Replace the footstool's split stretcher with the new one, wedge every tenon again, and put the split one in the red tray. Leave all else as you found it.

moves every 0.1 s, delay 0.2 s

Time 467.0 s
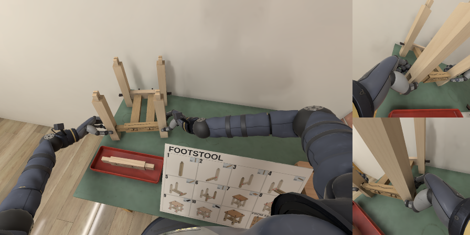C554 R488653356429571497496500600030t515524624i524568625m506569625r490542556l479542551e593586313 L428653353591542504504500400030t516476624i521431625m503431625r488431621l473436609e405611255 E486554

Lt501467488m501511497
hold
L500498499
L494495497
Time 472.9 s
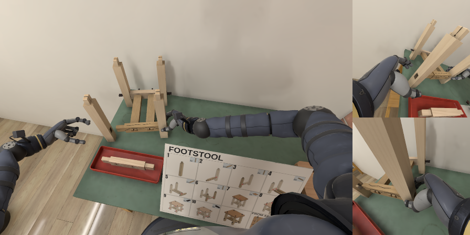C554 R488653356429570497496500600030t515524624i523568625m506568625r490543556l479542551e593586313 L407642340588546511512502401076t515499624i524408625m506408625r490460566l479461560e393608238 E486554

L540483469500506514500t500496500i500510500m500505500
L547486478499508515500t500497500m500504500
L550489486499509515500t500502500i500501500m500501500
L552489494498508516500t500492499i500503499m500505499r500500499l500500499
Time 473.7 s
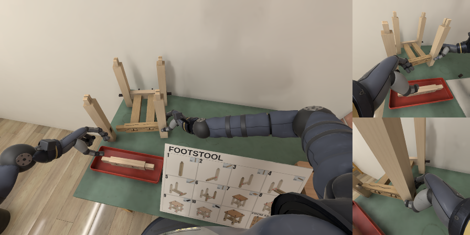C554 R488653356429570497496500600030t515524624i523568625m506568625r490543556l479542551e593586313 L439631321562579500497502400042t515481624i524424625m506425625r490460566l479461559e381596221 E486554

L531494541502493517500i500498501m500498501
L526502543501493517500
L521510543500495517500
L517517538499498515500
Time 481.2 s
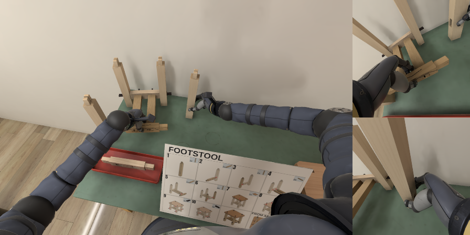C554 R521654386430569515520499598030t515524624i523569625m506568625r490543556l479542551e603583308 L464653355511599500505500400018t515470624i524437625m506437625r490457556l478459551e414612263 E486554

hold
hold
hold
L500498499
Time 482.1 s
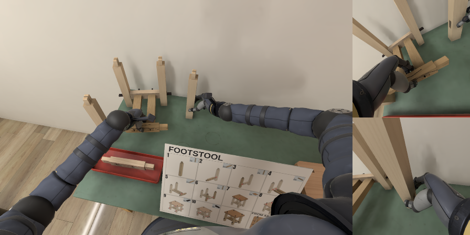C554 R522654386430569516520499598030t515524624i523568625m506568625r490543556l479542551e603583308 L464653355511599500505500400018t515470624i524437625m506437625r490457556l478459551e414612263 E486554

R500499500
Li497516494l500499500
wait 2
R500500500t501522494i499489497m500489496
Rt500504500i500498500m500498500
Rt500499500i500501500m500501500
R500500499t500498500i500503500m500503500
Rt500498500i500504500m500504500
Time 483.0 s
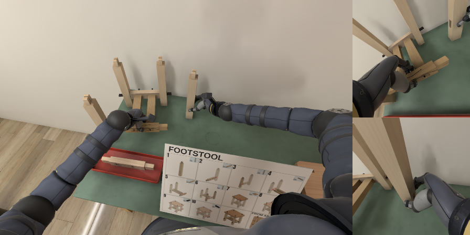C554 R522654386430569516520499598031t515523624i524569625m506569625r490543556l479542551e603583308 L464653355511599500505500400018t515470624i524437625m506437625r490457556l478458551e414612263 E486554

Rt500494500i500506500m500506500r500499501l500499501
Rt500490500i500511500m500511500r500498504l501497503
Rt500492500i500508500m500508500l500499504
Rt500496500r500499507l500499503
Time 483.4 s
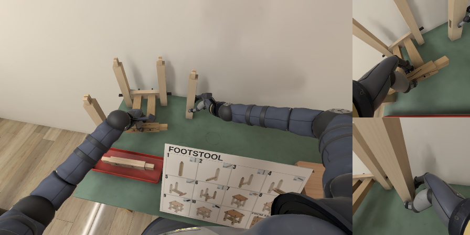C554 R522654386430569516520499598039t515519625i524573626m506573626r490543556l478541551e603583308 L464653355511599500505500400018t515470624i524437625m506437625r490457556l478458551e414612263 E486554

Rl500501504
hold
Rr500500502l500500503
Rr500500502
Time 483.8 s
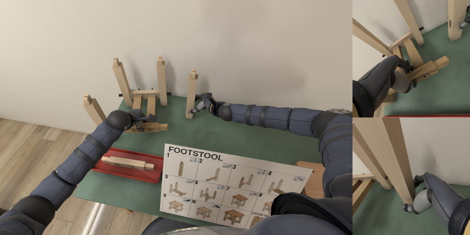C554 R522654386430569516520499598054t515512625i524581626m506581626r490541563l478540555e603583308 L464653355511599500505500400018t515470624i524437625m506437625r490457556l478458551e414612263 E486554

hold
Rl500500501
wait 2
R506493498
R513487497l501499501
R517484496
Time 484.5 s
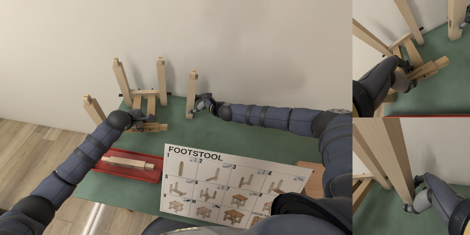C554 R522654386430569516520499598054t515512625i524581626m506581626r490541566l478540559e603583308 L464653355511599500505500400018t515470624i524437625m506437625r490457556l478458551e414612263 E486554

R516485496
R516484496
R515485497
R509490497500500501500
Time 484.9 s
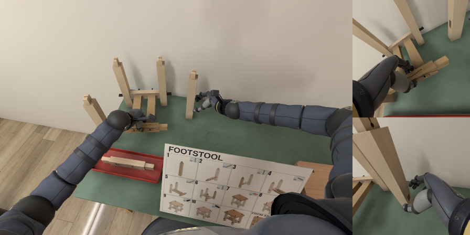C554 R528648384430569516521499598054t515512625i524581626m506581626r490541566l479539560e609578306 L464653355511599500505500400018t515470624i524437625m506437625r490457556l478458551e414612263 E486554

R503496499
hold
hold
hold
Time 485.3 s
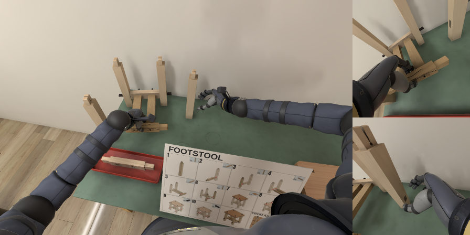C554 R532644383429569516521499598054t515512625i524581626m506581626r490541566l479539560e613574304 L464653355511599500505500400018t515470624i524437625m506437625r490457556l478458551e414612264 E486554

Rt500498500i499504500m500495498
Rt500490501i497512501m499479488
Rt500482500i495520500m499466469
Rt500479498i494519498m500469460
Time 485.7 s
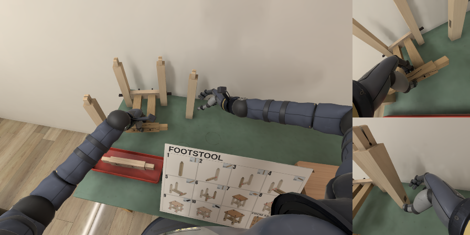C554 R532644383429569516521499598055t515511625i523583626m506578624r490541566l479539560e613574304 L464653355511599500505500400018t515470624i524437625m506437625r490457556l478458551e414612263 E486554

Ri494512497m501484463 Lm500513495
Rt500492498
Rm501499491
Rm500500497
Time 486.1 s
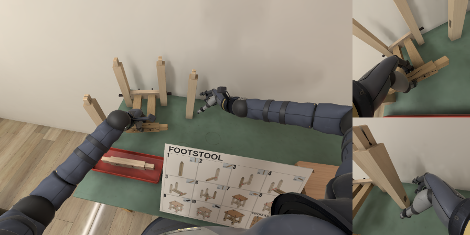C554 R532644383429569516521499598068t515490623i516602625m506544580r490541566l479539560e613574304 L464653355511599500505500400018t515470624i524437625m507437625r490457556l478458551e414612263 E486554

hold
Rm500500499
hold
hold
hold
hold
hold
hold
hold
hold
hold
hold
Lt504472489
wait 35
R500496486503499496500t500512501i500493501
R500492471506498491500t500517501i500488501
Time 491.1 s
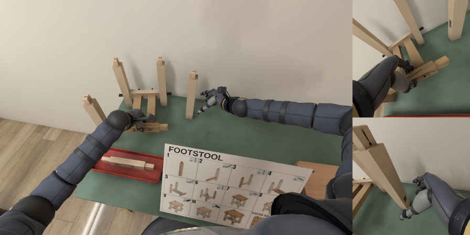C554 R532644383429569516521499598071t515488623i515604624m506543574r490541566l479539560e613574304 L464653355510599500505500400018t516470624i524437625m507437625r490457556l478458551e414612263 E486554

R498488462509496488500t500516501i500488500e515491487
R495487462510495487500t500513500i500494499e512490490
R490488466510493487500t500507500i500492499
R487489470509492486500t500507500i500496500
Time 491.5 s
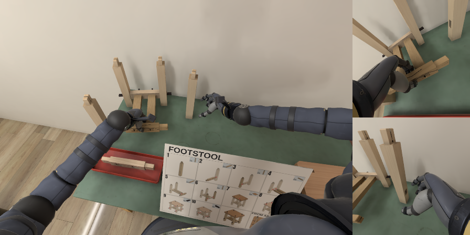C554 R531640370440577521514484598046t515506624i515590625m506543574r490541566l479539560e618571299 L464653355510599500505500400018t516470624i524437625m507437625r490457556l478458551e414612264 E486554

R484490476508490486500t501516499i501484500m500500497r500500498l500501498
R482490482508489487500t500502500i500498500m500500499r500499500l500501500
R480492487508489487500t500497500m500500501
R478493492507489487500m500500502l500500501
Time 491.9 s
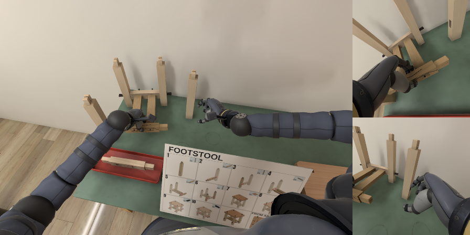C554 R527636360452584524499472596030t515517624i515580626m506543573r490541565l479539559e619570298 L464653355510599500505500400018t516470624i524437625m507437625r490457556l478458551e414612263 E486554

R478494496506488487500
R478494499506488487500e485495519
R479495502506488487500
R480496505505488487500
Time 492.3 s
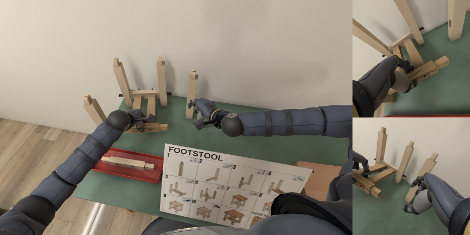C554 R517633357466590527474464590038t515511624i515583625m506543575r490540566l479540560e613570306 L464653355510599500505500400018t516470624i524437625m507437625r490457556l478458551e414612263 E486554

R481497507505488487500
R482497508506488487500 Lt505472489i497515495m498513494
R484498510506488486500
R486499511505489486500
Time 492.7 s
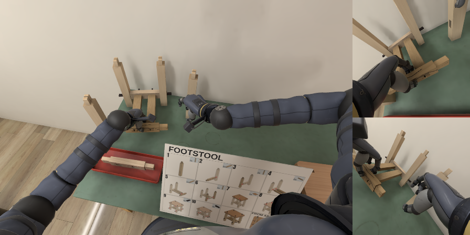C554 R510632360478593529454464581038t515511624i515583625m506543575r490540566l479540560e608568312 L464653355510599500505500400018t516470624i524437625m507437625r490457556l478458551e414612263 E486554

R488500512505489487500e481485517
R489501513506488487500
R490501515506488487500
R490503515506488487500
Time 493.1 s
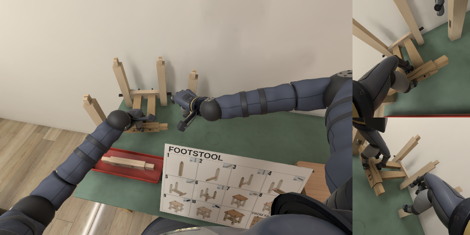C554 R505632365491594534435469569038t515511624i515584625m506543575r490540566l479540560e600563319 L464653355511599500505500400018t516470624i524437625m506437625r490457556l478458551e414612263 E486554

R488504516507488488500
R486505517507488488500
R484505518507488488500
R482506518508487489500
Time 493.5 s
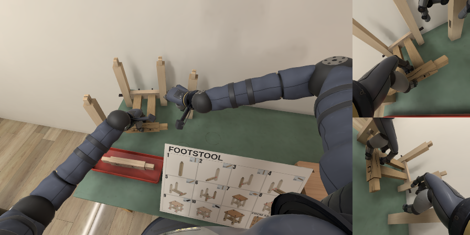C554 R500634372502591542418477553038t515511624i515584625m506543575r490540566l479540560e591558325 L464653355510599500505500400018t516470624i524437625m506437625r490457556l478458551e414612263 E486554

R478507519508487490500
R474508520508487490500e463495511
R469509521508486491500e458496510 Lt503472489
R465510521508485492500
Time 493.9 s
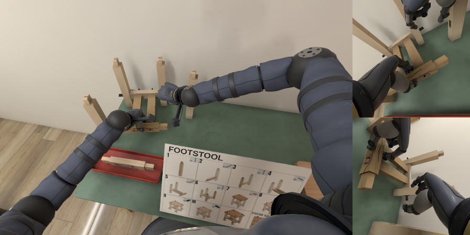C554 R492636381508584553407487534038t515511624i515584625m506543575r490540566l479540560e579556330 L464653355510599500505500400018t516470624i524437625m506437625r490457556l478458551e414612263 E486554

R461509521508485493500
R460510519507486494500
R464508516506488495500
R469507513505491497500
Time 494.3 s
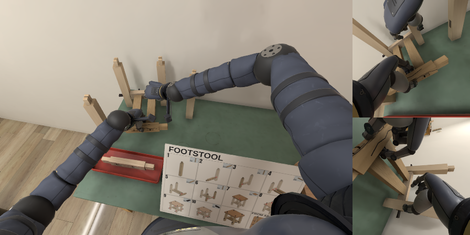C554 R475641391504576565401497510038t515511624i515584625m506543575r490540566l479540560e556556333 L464653355510599500505500400018t515470624i523437625m506437625r490457556l478458551e414612263 E486554

R474505510504493498500
R480504507503494499500
R489502504
R497501501500499500500
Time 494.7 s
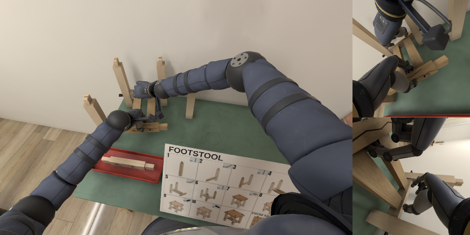C554 R464643396500572569400500499038t515511624i515584625m506543575r490540566l479540560e545559332 L464653355511599500505500400018t515470624i523437625m506437625r490457556l478458551e414612263 E486554

hold
hold
hold
hold
Re505507500
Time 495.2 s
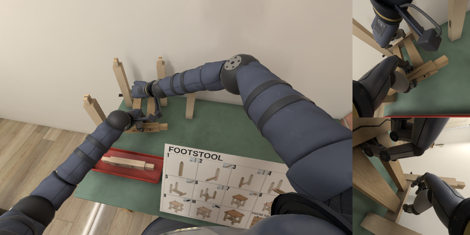C554 R462643397498572569400501497038t515511624i515584625m506543575r490540566l479540560e541561331 L464653355511599500505500400018t515470624i523437625m506437625r490457556l478458551e414612263 E486554

R500500500e508511499
Re508512499
Re508512498
Re508514498
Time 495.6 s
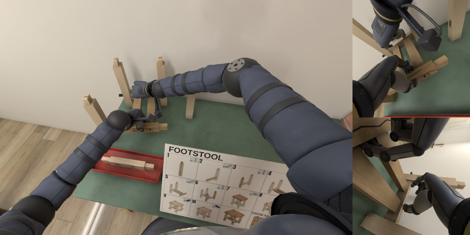C554 R462644397498572569400501497038t515511624i515584625m506543575r490540566l479540560e543563331 L464653355511599500505500400018t515470624i523437625m506437625r490457556l478458551e414612263 E486554

Re508515497
Re508517496
Re508518495
Re508520494
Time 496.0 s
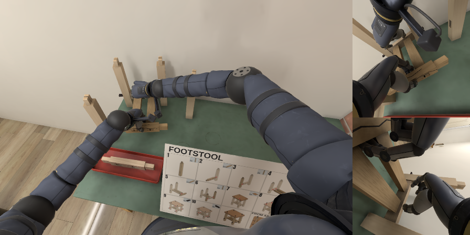C554 R462644397498572569400501497038t515511624i515584625m506543575r490540566l479540560e546569330 L464653355511599500505500400018t515470624i523437625m506437625r490457556l478458551e414612263 E486554

Re506521493
Re505523491
Re504524490
hold
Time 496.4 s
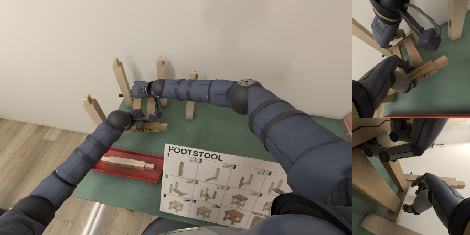C554 R462644397498572569400501497038t515511624i515584625m506543575r490540566l479540560e549577328 L464653355511599500505500400018t515470624i523437625m506437625r490457556l478458551e414612263 E486554

Lt502472489
hold
hold
R500505504
R500511508500499500500
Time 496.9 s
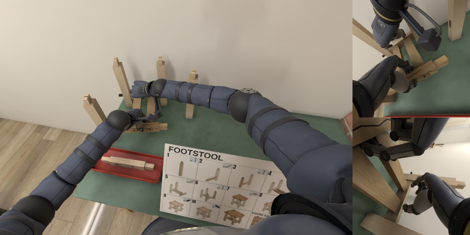C554 R462643397498572569400501497038t515511624i515584625m506543575r490540566l479540560e550582325 L464653355511599500505500400018t515470624i523437625m506437625r490457556l478458551e414612263 E486554

R500512509
R499509507501499499500
R500506504
R500504502
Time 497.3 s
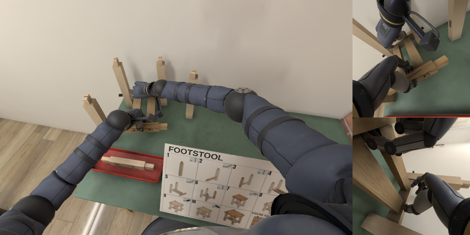C554 R462647400498572569400501496038t515511624i515584625m506543575r490540566l479540560e546582325 L464653355511599500505500400018t515470624i523437625m506437625r490457556l478458551e414612263 E486554

R501504502
R500503501
R500502501
R500503501
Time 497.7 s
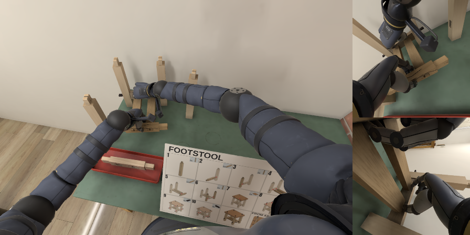C554 R462649401498572570400501496038t515511624i515583625m506543575r490540566l479540560e544581325 L464653355511599500505500400018t515470624i523437625m506437625r490457556l478458551e414612263 E486554

R500504502
R500505502
hold
hold
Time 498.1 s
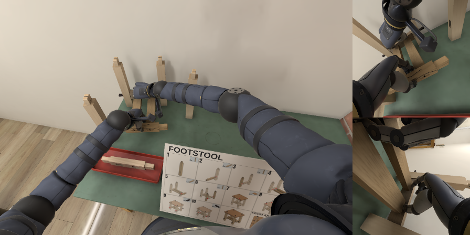C553 R461649402498571570400501496038t515510624i515583625m506543575r490540566l479540560e543581325 L464652355511599501505500400018t515470624i523437625m506437625r490457556l478458551e414612264 E486554

hold
hold
Ri501502501
Rt501502501i502502501
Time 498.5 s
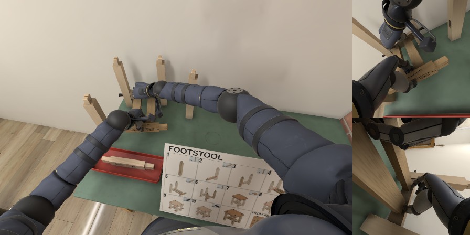C553 R461649402498571570400501496039t515509624i514582625m506543575r490540566l479540560e542581325 L464652355511599501505500400018t514470624i523437625m506437625r490457556l478458551e414612264 E486554

R502506501499500500500i502503501
R502507501i502503500
R502508501
R501509501i501500500
R501509500499500500500t501506500i501495500m500500498r500501499l500500499
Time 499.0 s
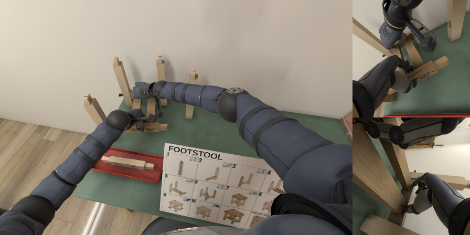C553 R461649403497571570400500496038t514510625i515582626m506543575r490540566l479540560e542581326 L464652355510599501505500400018t514470624i523437625m506437625r490457556l478458551e414612264 E486554

R502509500t501510499i501492499m500500497r500500497l500500497
Rt502509499m500500497l501500497
Ri501495500m500500497r500500497
Rt502507500i501498501m500500497r500500497l501501498
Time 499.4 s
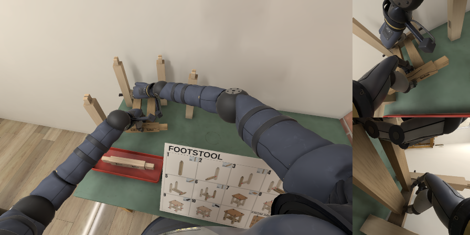C553 R461649403497571570400500496038t513509624i514580625m506544572r490540564l479540558e541581325 L464652355511599501505500400018t515470624i523437625m506437625r490457556l478458551e414612264 E486554

Rt502506500i501500501m500500497l500500498
Rt502504500i501501500m500500497r499501498l500500498
Rt502503500i501502500m500500499
R502509500t502502500m500500501r500501501l500500501 L499501500
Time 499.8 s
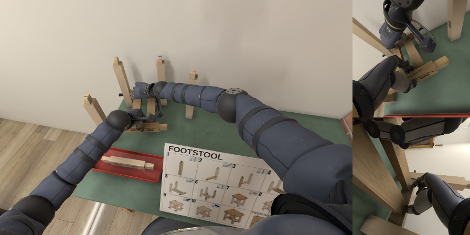C553 R461649403497571570400499496036t513510624i514579625m506544569r491540561l479540555e541582325 L464652355510599501505500400018t514470624i523437625m506437625r490457556l478458551e414612264 E486554

Rm500500503r500500502l500500502 L499501498
Ri502502500m500500503r500500503l500500503 L500501496
L500501496
Rt503501501i502503501m500500502 L500501496
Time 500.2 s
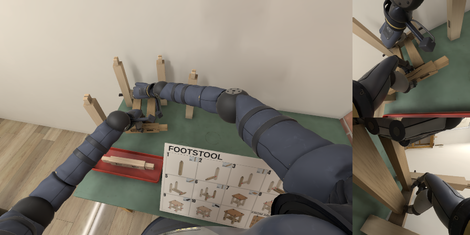C553 R461650403497571570400499496037t512510624i513580625m506544570r490540562l479540556e541582325 L464652354510599501505500400018t514470624i523437625m506437625r490457556l478458551e414612264 E486554

R502509500r500500501 L499501496
Rl500499501 L499501498
Rm500500501r500500501
L500501502
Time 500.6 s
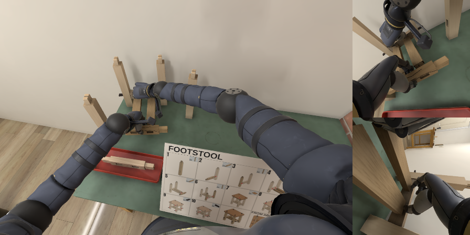C553 R461650403497571570400499496036t512510624i514579625m506543572r490541564l478540558e541582326 L464652352511599501505500400018t514470624i523437625m506437625r490457556l478458551e413613262 E486554

hold
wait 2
L499501503
L499502504
L499503505
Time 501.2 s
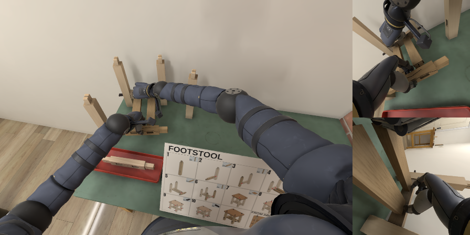C553 R461650403497571570400499496036t512510624i514579625m506543573r490540565l478539558e541582326 L464652352510599501505500400018t514470624i523437625m506437625r490457556l478458551e413613262 E486554

hold
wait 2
L499502501
L499503500
L499504498
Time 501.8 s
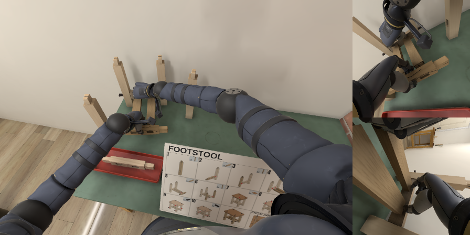C553 R461650403497571570400499496036t513510624i514579625m506543573r490540565l478539558e541582326 L464653352510599501505500400018t514470624i523437625m506437625r490457556l478458551e413613262 E486554

L499504498
L500503498
L500502497
R503510501 L500502497
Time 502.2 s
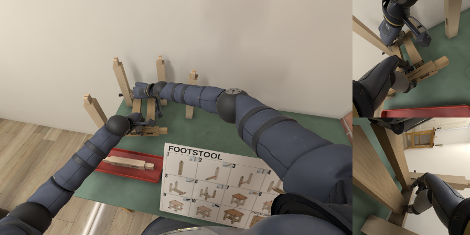C553 R461650403497571570400499496036t513510624i514579625m506543573r490540565l478539558e541582325 L464653351510599501505500400018t514470624i523437625m506437625r490457556l478458551e413613261 E486554

L500501497
L500501498
L499502501
hold
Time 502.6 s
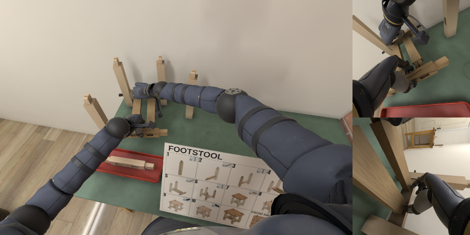C553 R461650403497571570400499496036t513510625i514579625m506543573r490540565l478539558e541582326 L464653349510599501505500400018t514470624i523437625m506437625r490457556l478458551e412614260 E486554

hold
hold
L498499493500500499500
L495496482500501498500
L488493472500502497500
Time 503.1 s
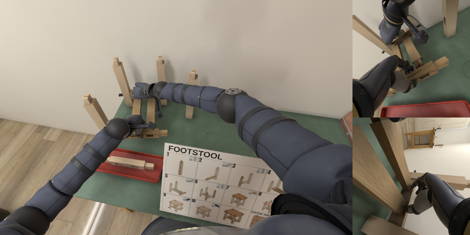C553 R461650403497571570400499496036t513510625i514579625m506543573r490540565l478539558e541582326 L464654348510599501505500400018t514470624i523437625m506437625r490457556l478458551e412614259 E486554

L482492467501503496500
L478492462503504497500
L476493458503505499500
L476496457503506500500e463479455
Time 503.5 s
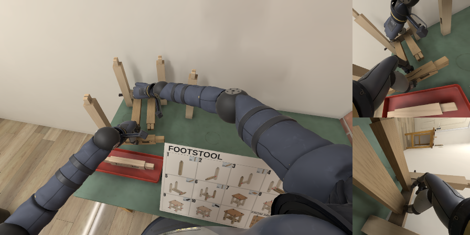C553 R461650403496571570400499496036t513510625i514579625m506543573r490540565l478539558e541582325 L460650337514599502502502400018t514470624i523437625m506437625r490457556l478458551e404614248 E486554

L477501456503507500500e464473455
R502510500 L478507456501507500500
L479511458499507500500
L481513463498506501500
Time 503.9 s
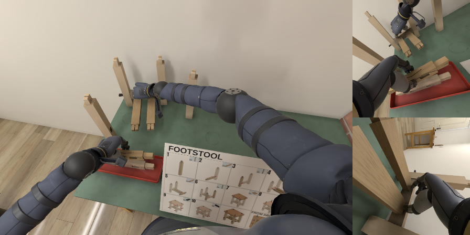C553 R461650403496571570400499496036t512510625i514579625m506543573r490540565l478539558e541582325 L450648318515599507494508400018t514470624i523437625m506437625r490457556l478458551e389606229 E486554

L484514468497506502500
L487513475496505502500
L488513480495503503500
L492515488496502503500t504473489i498516494
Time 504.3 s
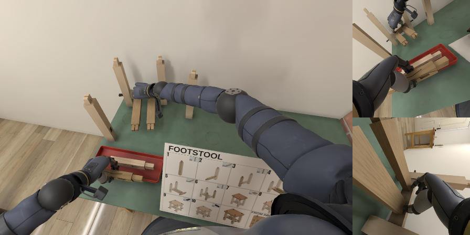C553 R461650403496571570400499496036t512510625i514579625m506543573r490540565l478539558e541582326 L442653300514599504484506401018t514470624i523437625m506437625r490457556l478458551e379593215 E486554

L495519494
L498523499
L499524501499500500500
L500520502
